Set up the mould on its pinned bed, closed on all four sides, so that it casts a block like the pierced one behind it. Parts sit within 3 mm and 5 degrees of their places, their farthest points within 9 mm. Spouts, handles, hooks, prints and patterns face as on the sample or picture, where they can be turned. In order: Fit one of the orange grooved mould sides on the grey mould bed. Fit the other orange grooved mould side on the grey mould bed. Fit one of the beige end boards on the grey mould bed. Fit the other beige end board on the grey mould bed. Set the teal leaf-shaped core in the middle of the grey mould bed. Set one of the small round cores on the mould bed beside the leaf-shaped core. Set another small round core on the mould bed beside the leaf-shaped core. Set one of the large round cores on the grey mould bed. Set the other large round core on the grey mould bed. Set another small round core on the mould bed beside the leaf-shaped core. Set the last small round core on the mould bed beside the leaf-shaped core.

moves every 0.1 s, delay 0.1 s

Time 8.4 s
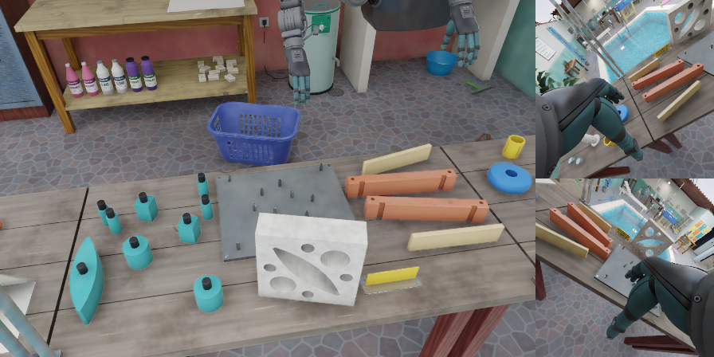C541 R526664543500600500517500401096t515488623i521606624m504606625r487607622e519558634 L640634545500600500485500599096t515512623i521394624m504394625r487393622e726597584

hold
B500499498
B500498492
B500496484
B500494475
B500492467
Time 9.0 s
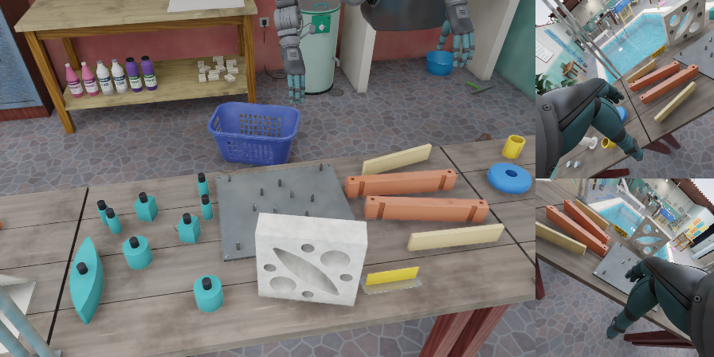C541 R520664547500600500512500401096t515488623i521606624m504606625r487607622e517558639 L634634545500600500489500599096t515512623i521394624m504394625r487393622e721597580

B501490460
B501487453
B501485447
B502483441
B504482435
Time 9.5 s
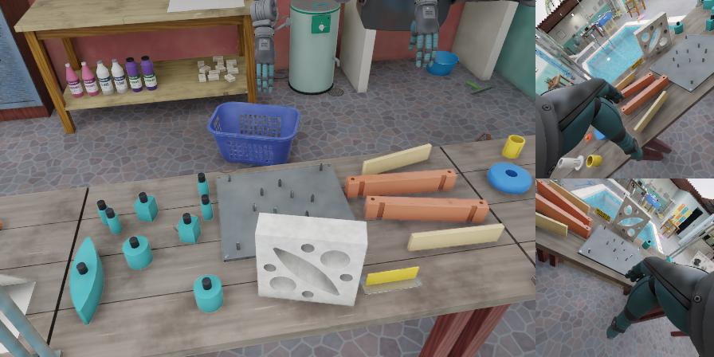C541 R494664570500600500494500400096t515488623i521606624m504606625r487607622e508558661 L605634546501600500508500600096t515512623i521394624m504394625r487393622e697597564

B505481430
B506479426
B508478423
B509477420
B511477418
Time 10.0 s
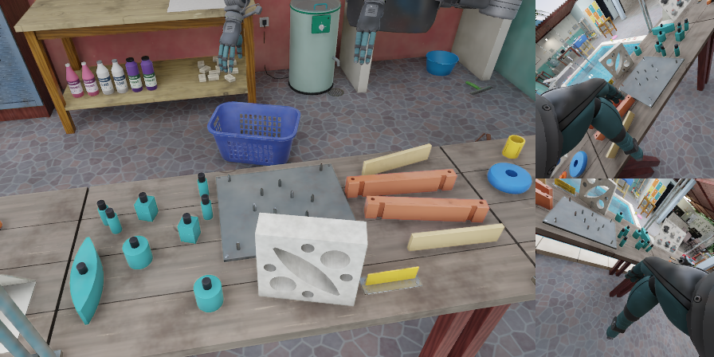C541 R465664604500600500469500405096t515488623i521606624m504606625r487607622e503558685 L567634553501600500532500595096t515512623i521394624m504394625r487393622e666597550

B513478417
B514478417
B515479418
B516481420
B517483422
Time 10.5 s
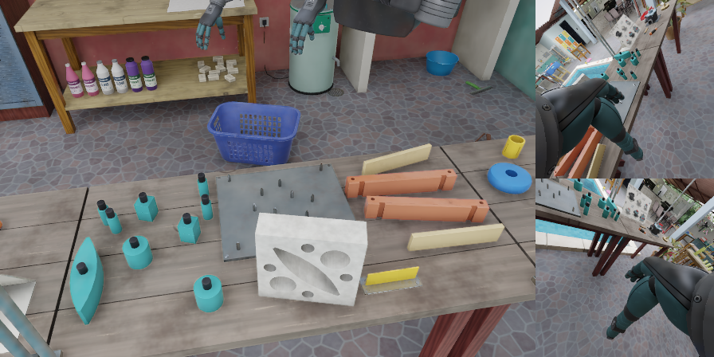C541 R442664656500600500439500421096t515488623i521606624m504606625r487607622e505558724 L520634574501600500562499578096t515512623i521394624m504394625r487393622e607597537

B517485425
B516486428
B516488433
B515491438
B514492444
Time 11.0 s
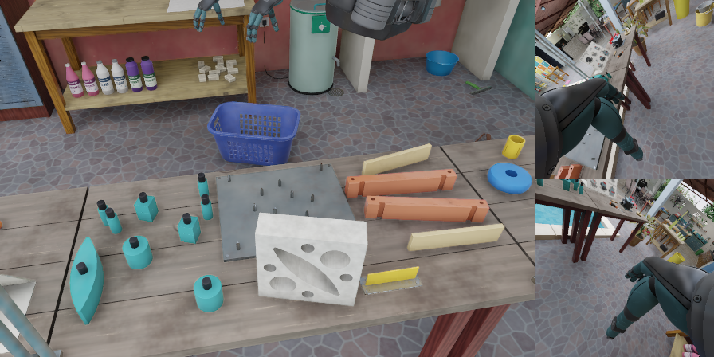C541 R437664697500600500420500440096t515488623i521606624m504606625r487607622e515558745 L491634596501600500581500559096t515512623i521394624m504394625r487393622e565597538

B512494451
B510495458
B508496465
B507498472
B505499480
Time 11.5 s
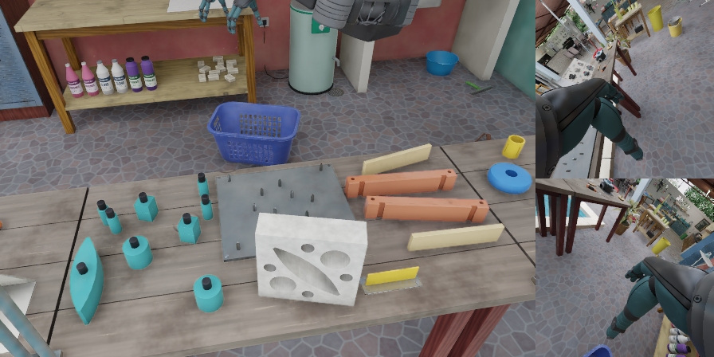C541 R440664719500600500412500453096t515488623i521606624m504606625r487607622e525558754 L478634611501600500589500546096t515512623i521394624m504394625r487393622e542597543

B503499488
hold
hold
hold
hold
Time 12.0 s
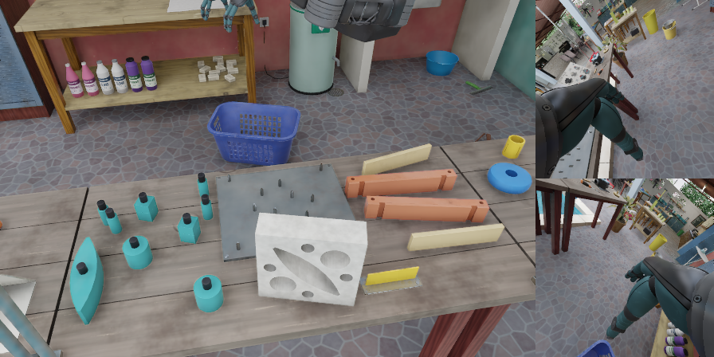C541 R441664721500600500411500455096t515488623i521606624m504606625r487607622e526558755 L477634613501600500590500544096t515512623i521394624m504394625r487393622e540597543

hold
hold
Lr500504501
Li501500500m501500500r500524499
Li502500500m502500500r501558481
Li503500500r502561455
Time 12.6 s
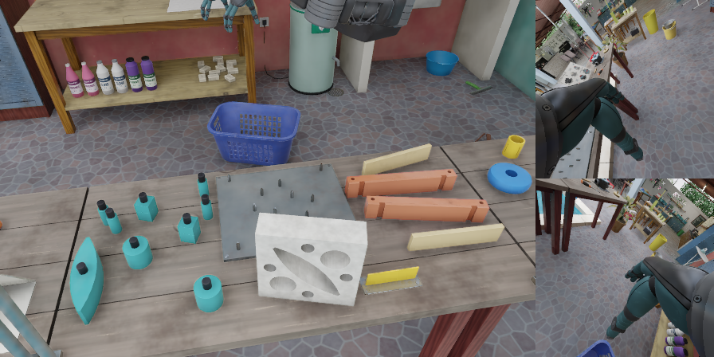C541 R440664721500600500411500455096t515488623i521606624m504606625r487607622e526558755 L477634613501600500590500544096t515512623i521394624m504394625r488400622e539597543

Lr503540449
hold
Lr501501484
Lr500500494
L501501497t500492501i500512501m500508500
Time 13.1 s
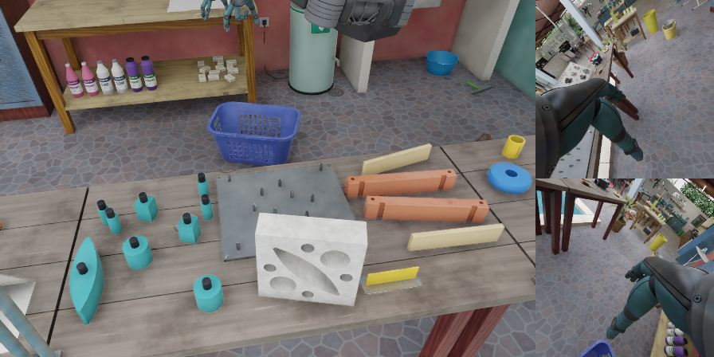C541 R440664721500600500411500455096t515488623i521606624m504606625r487607622e526558755 L477634613501600500590500544096t515512623i524394624m506394625r490460568e539597543

L505504487t500488501i500515501m500512500
L509508475500502500500t500487501i500514501m500512500
L514511463500505500500t500488500i500511500m500512500
L517513455500508500500t500488500i500505500m500512500
L518514452500511500500t500494500i500504500m500510500e547514459
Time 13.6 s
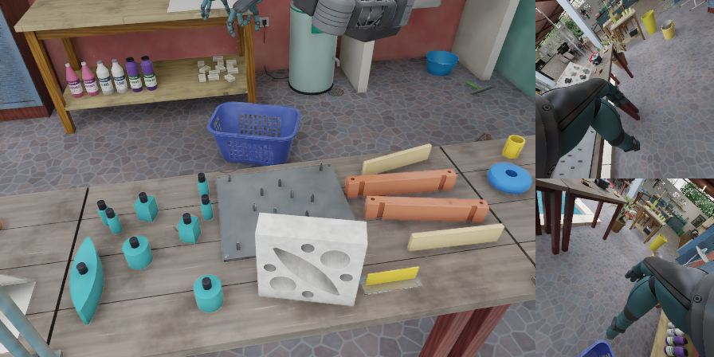C541 R440664721500600500411500455096t515488623i521606624m504606625r487607622e526558755 L481638601500600500592500540070t515497624i524413626m506409625r490460566e551602529

L518515452500514500500t500495500i500503500m500505500e553514462
L518515452500515499500t500495500r500500499
L518515452500516499500t500499500i500501500m500501500
L517515451500516500500t500494500i499503500m500504500
L518515451500516500500t500501500i500501500m500501500
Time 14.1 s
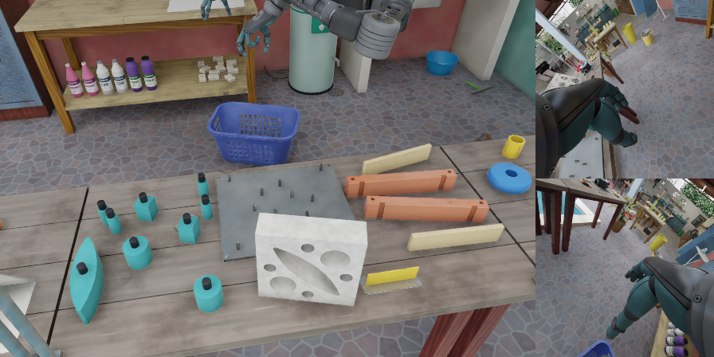C541 R440664721500600500411500455096t515488623i521606624m504606625r487607622e526558755 L491646575501600500599500513057t515489624i524416626m506417625r490460566e581611512

L518514452500516500500
L518515452500516500500t500502500
L518515451499516500500
L518515451499516500500
L518515451500517500500
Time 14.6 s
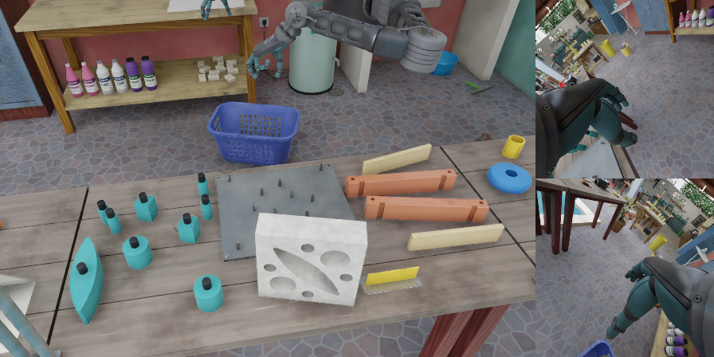C541 R441664721500600500411500455096t515488623i521606624m504606625r487607622e526558755 L500654548500600500599500483056t515489624i524418626m506418625r490460566e608616509

L518515451500517500500
L518515452499516499500
L519515453499516499500
L522515454500517500500
L527515456500517500500
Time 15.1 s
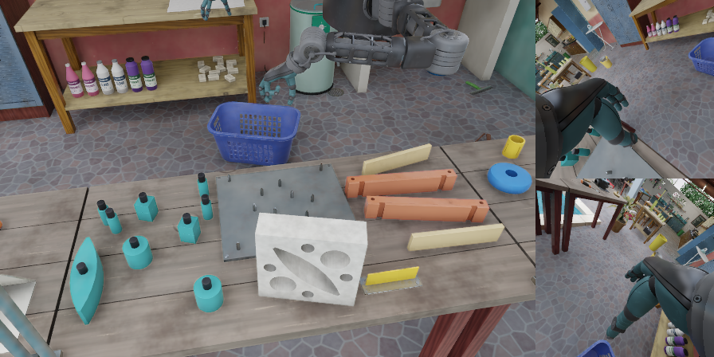C541 R440664721500600500411500455096t515488623i521606624m504606625r487607622e526558755 L510662522500600500589500454056t515489624i524418626m506417625r490460566e619618511

L533516462499517500500
L538515468499517500500
L543515473499516499500
L546515478500516499500
L548515482500517499500
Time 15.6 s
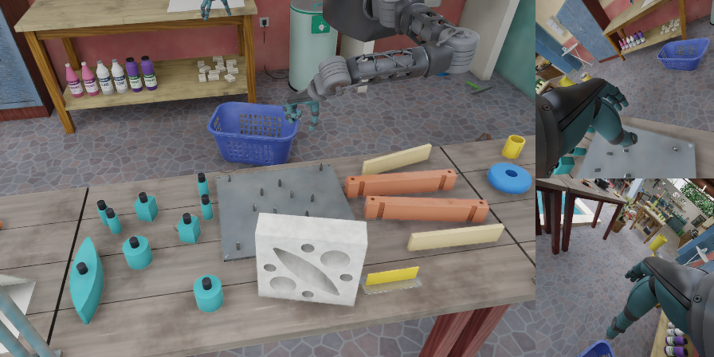C541 R440664721500600500411500455096t515488623i521606624m504606625r487607622e526558755 L529670504500600500571500429056t515489624i524418626m506417625r490460566e629617513

L548515483500517500500
L548515484500516499500
L549515484500516499500
L549515484500517499500
Re500501500 L549514484500517499500e512501506
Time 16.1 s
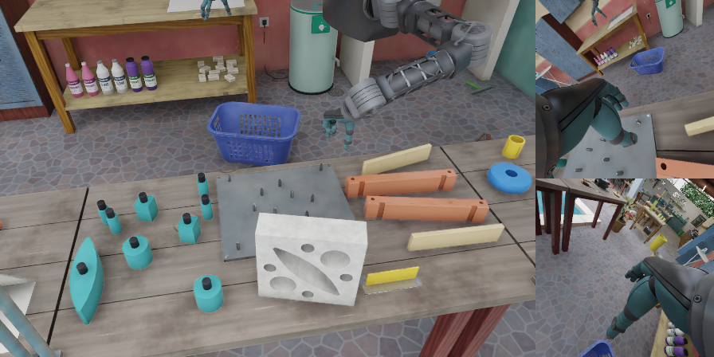C541 R440664721500600500411500455096t515488623i521606624m504606625r487607622e526558755 L556678494500600500546500411056t515489624i524418626m506417625r490460566e638614517

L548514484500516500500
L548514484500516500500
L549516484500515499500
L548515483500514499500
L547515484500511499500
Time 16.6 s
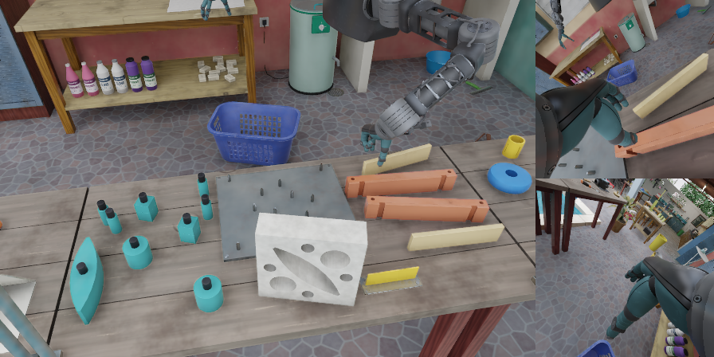C541 R440664721500600500411500455096t515488623i521606624m504606625r487607622e526558755 L582686485499600500518501402056t515489624i524418626m506417625r490460566e643614519

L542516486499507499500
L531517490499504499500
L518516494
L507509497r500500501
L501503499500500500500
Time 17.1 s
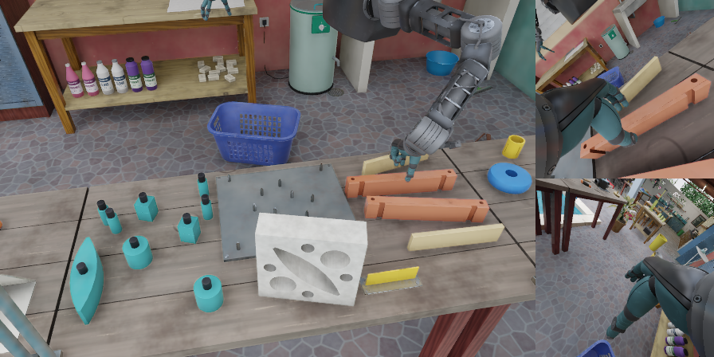C541 R440664721500600500411500455096t515488623i521606624m504606625r487607622e526558755 L599695480500600500508500400056t515489624i524418626m506417625r490460566e644614520

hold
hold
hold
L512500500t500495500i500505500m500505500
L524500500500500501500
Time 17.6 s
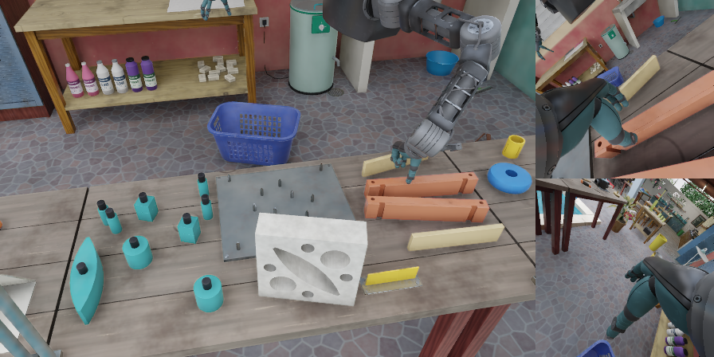C541 R440664721500600500411500455096t515488623i521606624m504606625r487607622e526558755 L599695479500600500508500400056t515489624i524418626m506418625r490460566e645614520

L533503500t500496500i500501500m500502500
L533508499501501501500t501485498i499507499m500507498r500499498
L522515499t500495499i500504499m500503499r500500499
L508520500t501488498i499508499m500507499r500500497
L500522500t499507501i500497500m501497501r500500501
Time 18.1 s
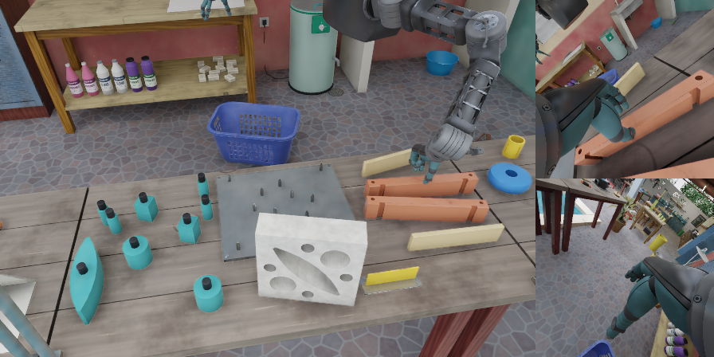C541 R441664721500600500411500455096t515488623i521606624m504606625r487607622e526558755 L613700479498600501508501400036t516477623i524426625m506425624r490460565e647613522

L499519500t499507501r500500501
L500512501t499509501
Lt500504500
L500500500t500501500
hold
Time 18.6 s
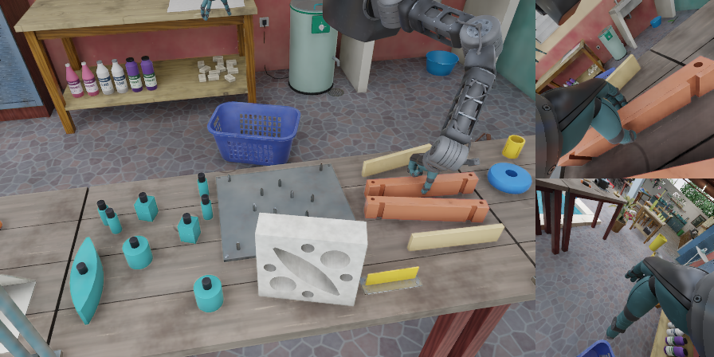C541 R441664721500600500411500455096t515488623i521606624m504606625r487607622e526558755 L613706479499600501508501400047t515485624i523423625m507423625r490460566e645614521

Lt500494500i500504500m500505500
hold
hold
Lt500496500i500504500m500505500
Lt500496500m500505500
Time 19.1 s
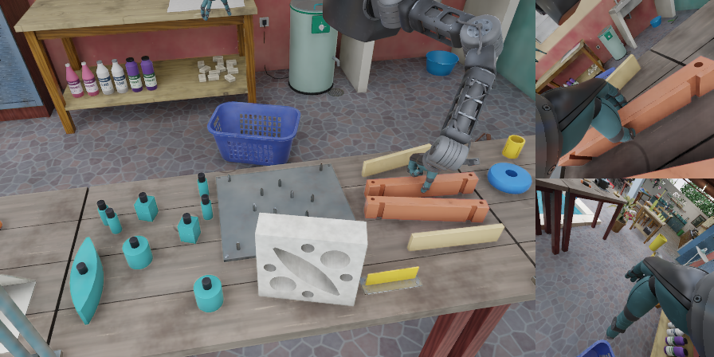C541 R441664721500600500411500455096t515488623i521606624m504606625r487607622e526558755 L613706479499600501508501400037t515479624i523426625m507427625r490460566e645614521

Li500504500
Lt500502500i500504500m500505500
Lt500502500m500505500
Li500503501m499500500
Li500503501
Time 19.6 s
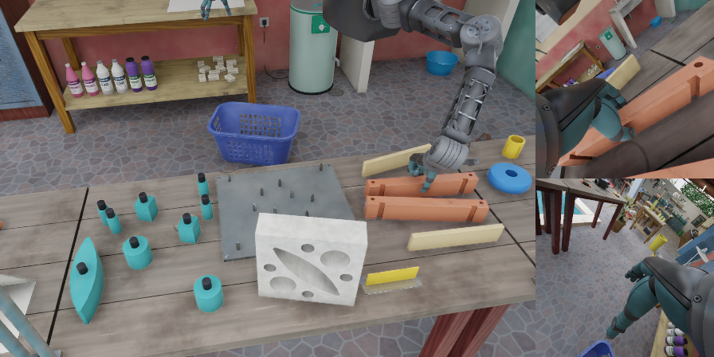C541 R440664721500600500411500455096t515488623i521606624m504606625r487607622e526558755 L613706479499600501508501400032t515480624i523432625m507433626r490460566e645614521

Li500504500m500498500
Lt500495499i500503499m500503499
Lt501484497i499508498m500508498r500500498
Lt502475493i499512496m499512495r500500497
Lt503473492i498514495m499513495
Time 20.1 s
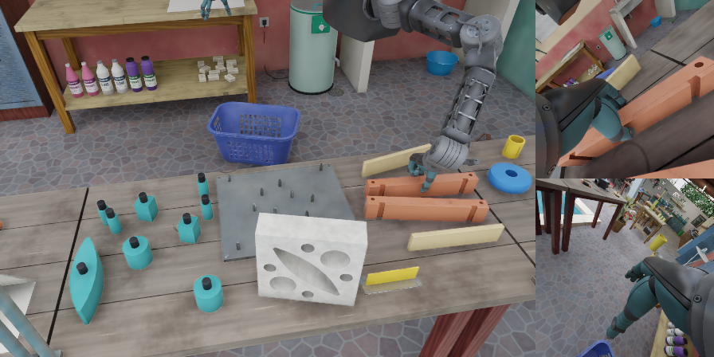C541 R440664721500600500411500455096t515488623i521606624m504606625r487607622e526558755 L613706479499600501508501400029t515477624i524434626m506434625r490460564e645614521

Lt503473492i498515495m500513495r500500497
Lr500500497
hold
Lm499513495r500500497
hold
L500494499t502473492r500499497
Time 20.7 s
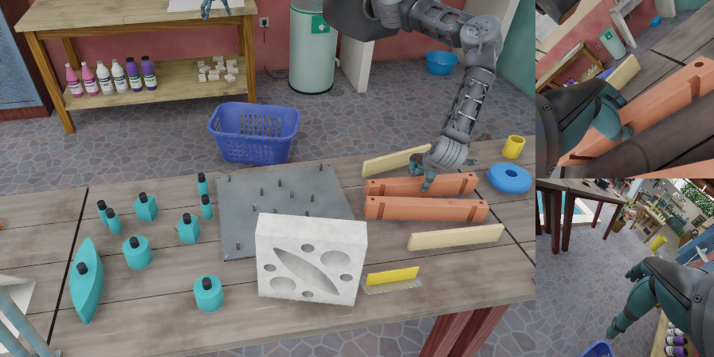C541 R440664721500600500411500455096t515488623i521606624m504606625r487607622e526558755 L613706479499600501508501400028t515477624i524434625m506434625r490460559e645614521

L500486499
L500472499
L499460499500499500500r500499498
L493455496500496500500
L487458493500492500500e506499504
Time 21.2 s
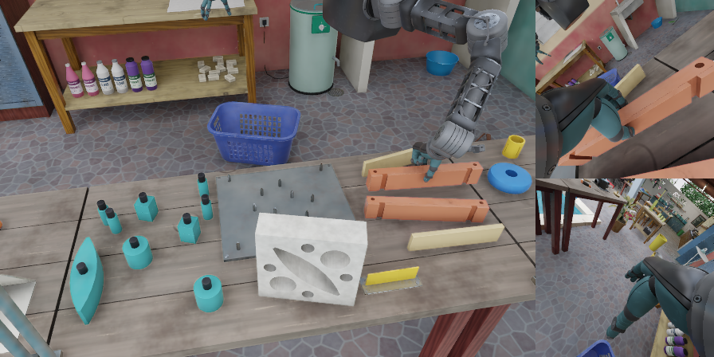C541 R441664722500600500411500455096t515488623i521606624m504606625r487607622e526558755 L612691479499600501510501400028t515477624i524434625m506434625r490458556e650611524

L481472490500487500500
L479487489500484500500
L479496490501482500500
L481498490500481500500
L482498491500482500500
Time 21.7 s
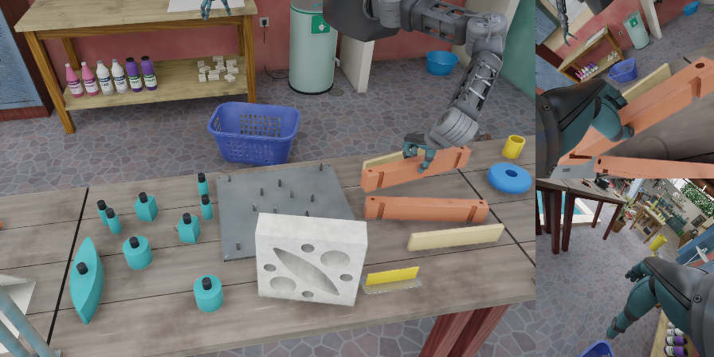C541 R440664721500600500411500455096t515488623i521606624m504606625r487607622e526558755 L601683473499600501539501408028t514477624i524434625m506434625r490458556e648612522

L482498491500482501500
L482498491500482501500
L483498491500481500500
L483498491499481500500
L483498491499482500500
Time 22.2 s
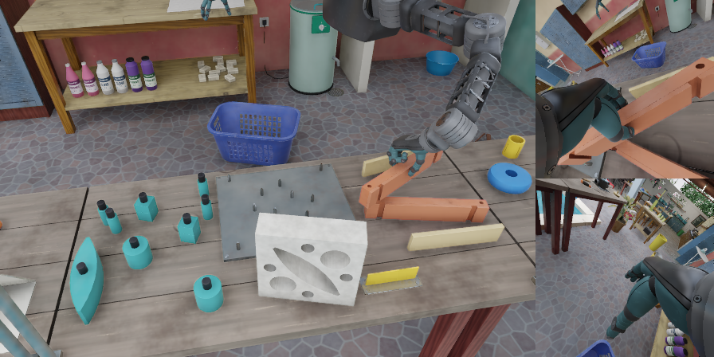C541 R440664721500600500411500455096t515488623i521606624m504606625r487607622e526558755 L591683469499600501568501427028t514477624i524434625m506434625r490458556e647613522

L483498491500482500500
L483498491500482500500
L483498491500482500500
L483498491500482500500
L482498491499482501500
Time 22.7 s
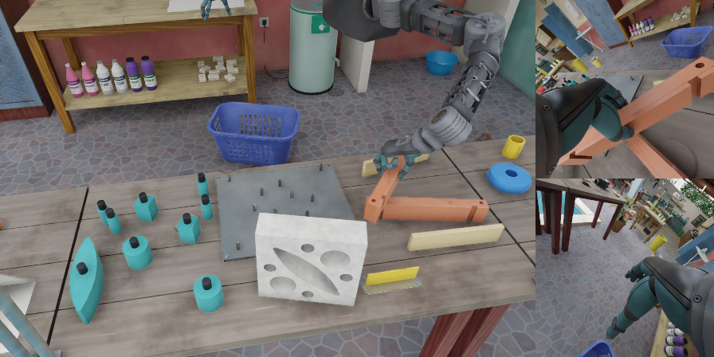C541 R441664722500600500411500455096t515488623i521606624m504606625r487607622e526558755 L582683464499600501589501454028t514477624i524434625m506434625r490458556e647612522

L482497491499482501500
L483497491500481500500
L482498491500481500500
L482498490500482500500
L482498491500482500500
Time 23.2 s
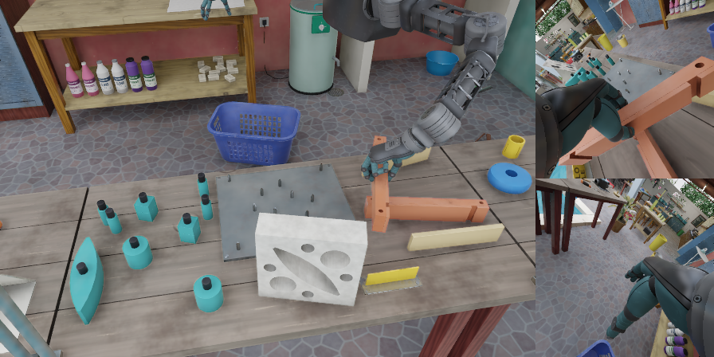C541 R441664722500600500411500455096t515488623i521606624m504606625r487607622e526558755 L572682460499600501599501487028t514477624i524434625m506434625r490458556e647612522

L483497491499482500500
L483497491499482500500
L483498491500481500500
L482499491500481500500
L482498491500482500500
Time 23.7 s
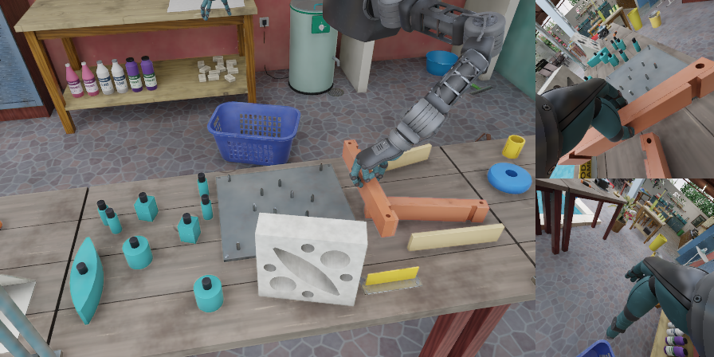C541 R441664722500600500411500455096t515488623i521606624m504606625r487607622e526558755 L564682455500600501598500519028t514477624i524434625m506434625r490458556e646611521

L482498491500482500500
L482497490500481501500
L482498491500481501500
L482498491500482500500
L483498491500482500500
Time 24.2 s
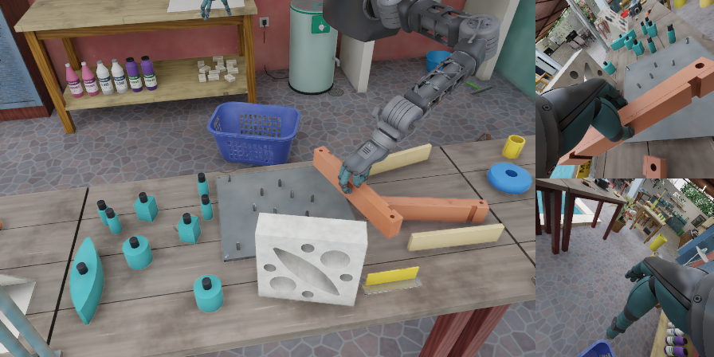C541 R441664722500600500411500455096t515488623i521606624m504606625r487607622e526558755 L553682450499600501584500554028t514477624i524434625m506434625r490458556e641613518

L483498491500481500500
L482499491500481500500
L482499491500481500500
L482498491499481500500
L482498490499481500500t504473492i498514496r500499500
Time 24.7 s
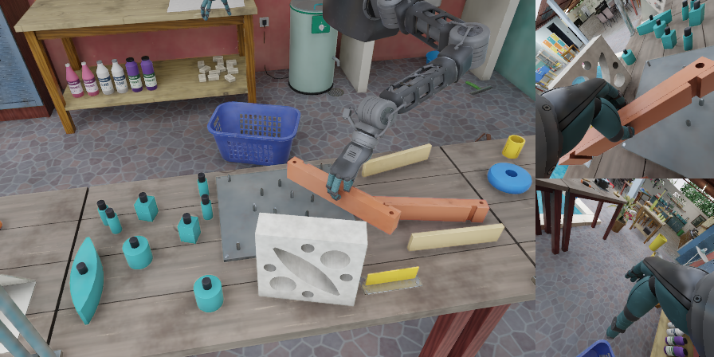C541 R440664722500600500411500455096t515488623i521606624m504606625r487607622e526558755 L544682446500600501561500580028t514477624i524434625m506434625r490458556e632617514

L482498490500482500500
L482498491500482500500
L482498491500481500500
L482498491500481500500e473507494
L482498491499482500500e472506495
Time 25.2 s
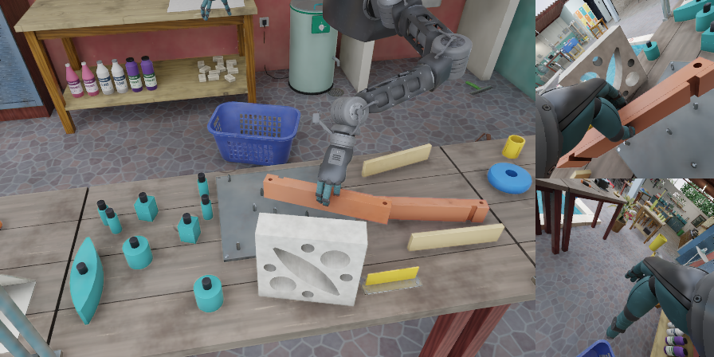C541 R441664722500600500411500455096t515488623i521606624m504606625r487607622e526558755 L534682441500600501529499596028t516477624i523434625m506434625r490457556e619622511

L482497490499482500500e470505496
L482499490500482500500e466507497
L480499490500482500500
L478501489500482500500
L473508487500485500500
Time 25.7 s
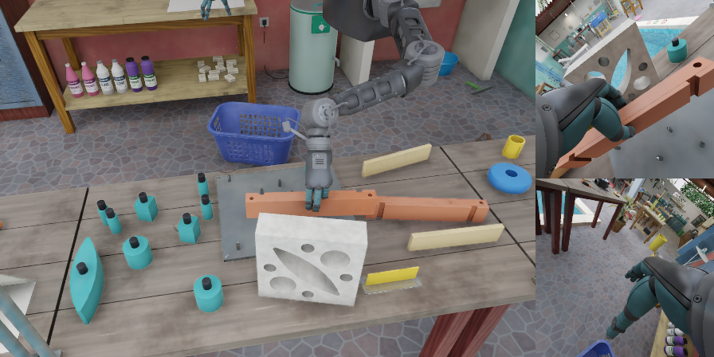C541 R441664722500600500411500455096t515488623i521606624m504606625r487607622e526558755 L524682435499600501495499600028t516477624i523434625m506434625r490457556e599626510

L471517486500489500500t502473491
L480523491
L492523496499499499500
L500515498499500499500
hold
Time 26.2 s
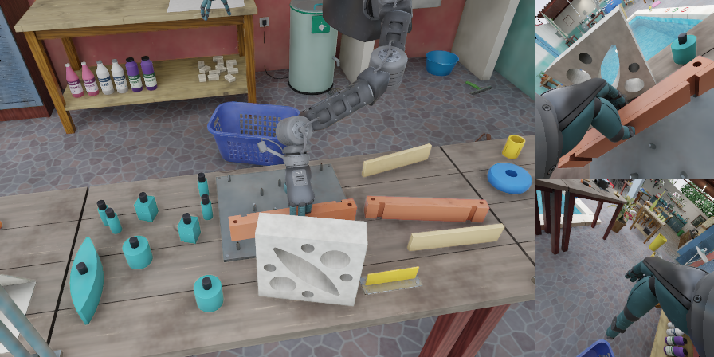C541 R441664722500600500411500455096t515488623i521606624m504606625r487607622e526558755 L515693432500600501485499599028t516477624i523434626m506434625r490457556e581631514

hold
L500498499
hold
Lt501473492
L500500498500501500500
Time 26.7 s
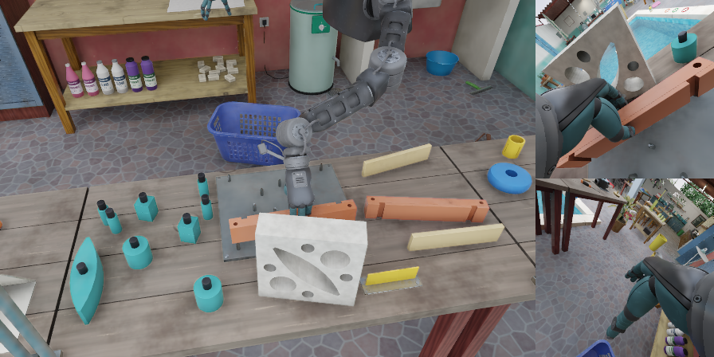C541 R441664722500600500411500455096t515488623i521606624m504606625r487607622e526558755 L515693431500600501485499599028t515477624i523434626m506434625r490457556e581631514

L501504495499502500500
L502506495499502500500
hold
hold
hold
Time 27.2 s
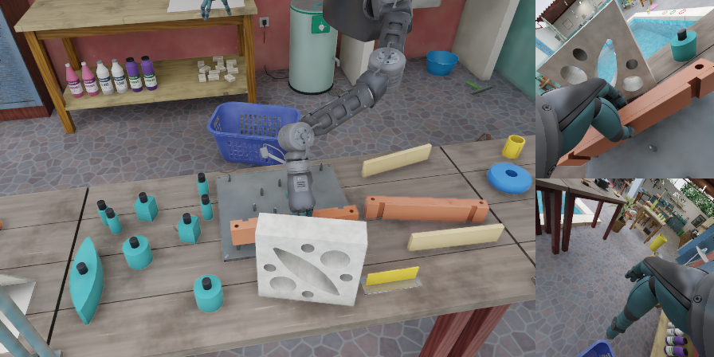C541 R441664722500600500411500455096t515488623i521606624m504606625r487607622e526558755 L516695430500600500487500599028t515477624i523434626m506434625r490457556e581632514

hold
hold
hold
L499497499
hold
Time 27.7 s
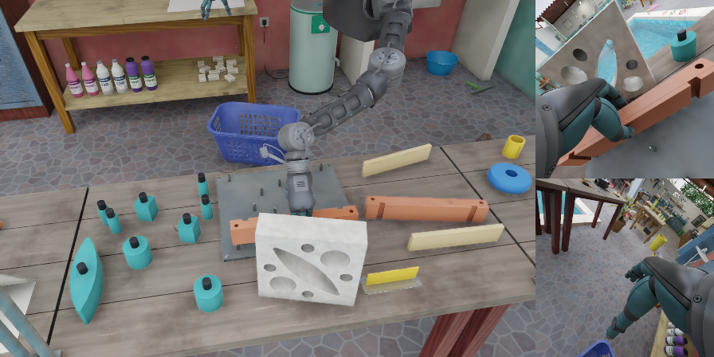C541 R441664722500600500411500455096t515488623i521606624m504606625r487607622e526558755 L516695430500600500487500599028t515477624i523434626m506434625r490457556e581632514

hold
hold
L500502500500499501500
L499506500501499502500
L499508500501499501500
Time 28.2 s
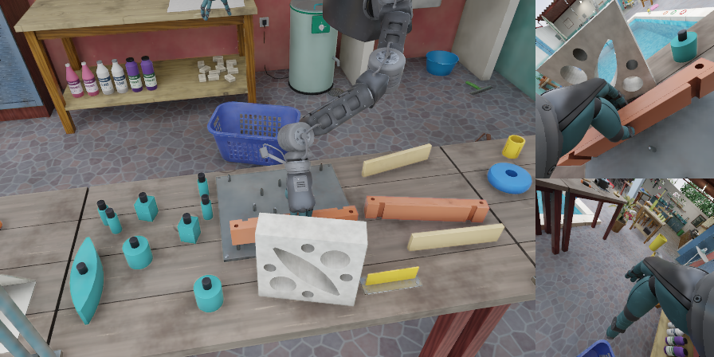C541 R441664722500600500411500455096t515488623i521606624m504606625r487607622e526558755 L515696430498600500486499599028t515477624i523434626m506434625r490457556e581633514

L499508500500499501500
L500510499
L500512500
L500512500
L500509500
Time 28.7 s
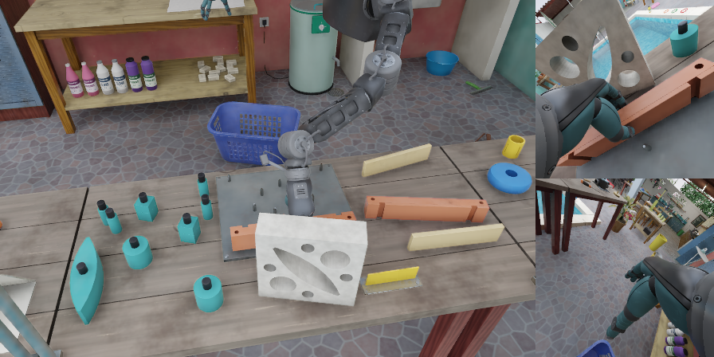C541 R441664721500600500411500455096t515488623i521606624m504606625r487607622e526558755 L515702430498600500485499599028t515477624i523434626m506434625r490457556e579635515

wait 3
L500501500t501479494i499510497m500510496
L500500500t500493499i500503499m500503499
Lt500501500i500499500m500499500
Lt500503500i500497500m500497500
Lt500505500i500495500m500495500
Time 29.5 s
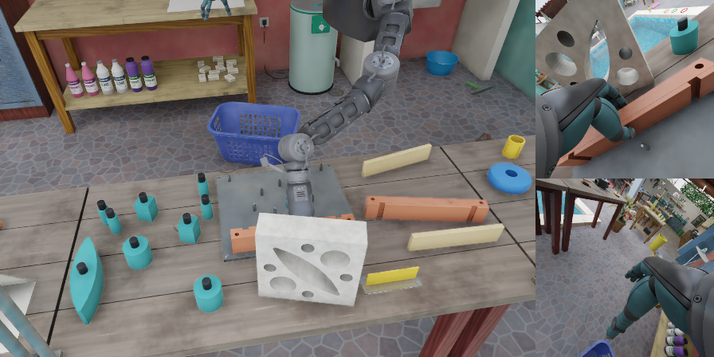C541 R440664721500600500411500455096t515488623i521606624m504606625r487607622e526558755 L515703430498600500485499599032t514479624i523432626m506433625r490457556e578636516

Lt500512500i500484500m500485500r500502504
Lt500509500i500487500m500487500r500501505
Lt501505500i500491500m500491500r500500506
Lr500501506
Lt501499500r500501505
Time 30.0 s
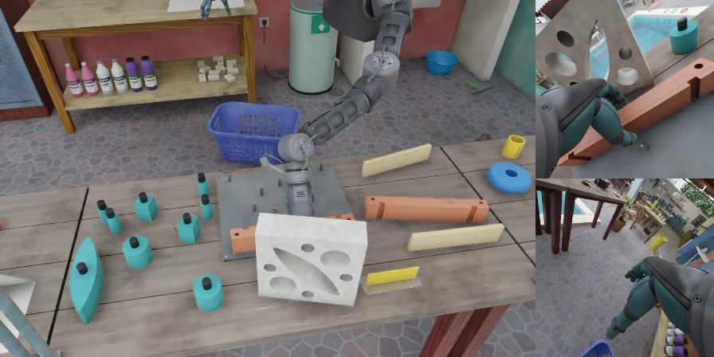C541 R440664721500600500411500455096t515488623i521606624m504606625r487607622e526558755 L515703430497600500485499599055t515489624i524418626m506419625r490458561e578636516

Lt500499500i500501500r500502504
hold
hold
L501488500t500501500i500498500m500498500
L504475501
L517470504e536484488
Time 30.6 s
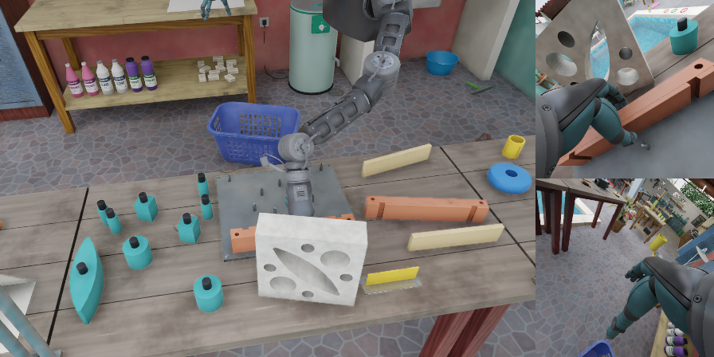C541 R440664722500600500411500455096t515488623i521606624m504606625r487607622e526558755 L515700430498600500486499599055t515488624i524418626m506418625r490460566e582634514

L532474508500501500500t500501500
L546486512500503499500
L552495514501504499500
L554500515501504500500
L554500514501504500500
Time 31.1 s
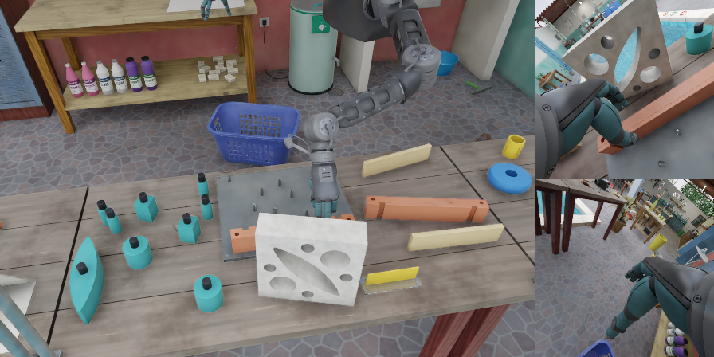C541 R441664721500600500411500455096t515488623i521606624m504606625r487607622e526558755 L536691435498600500490500599057t515489624i524417626m506417625r490460566e613626510

L554500514501504499500
L553500514501504499500
L553501515501504500500
L553501514500504500500
L553502514500504500500e538477520
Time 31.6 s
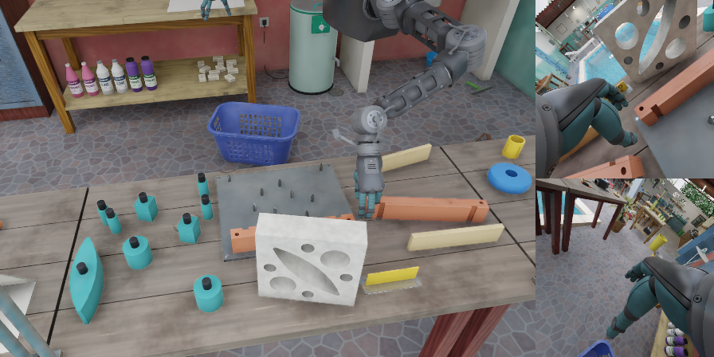C541 R440664721500600500411500455096t515488623i521606624m504606625r487607622e526558755 L566691443499600500497500600057t515489624i524417626m506417625r490460566e640613518

L553503514501504499500
L553503514501504499500
L553504514500504500500
L552505514500504500500
L549506513501503499500
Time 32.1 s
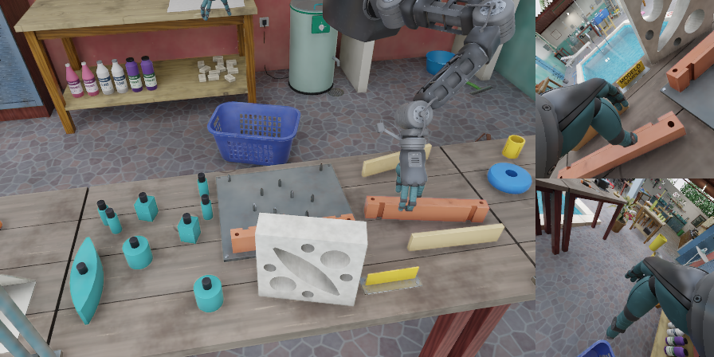C541 R441664721500600500411500455096t515488623i521606624m504606625r487607622e526558755 L594693450499600500505500600057t515489624i524417626m506417625r490460566e656600530

L539507510501502500500e514489517
L527509507e510497511
L514506504e504498505
L504502501e501500501
Le500501500
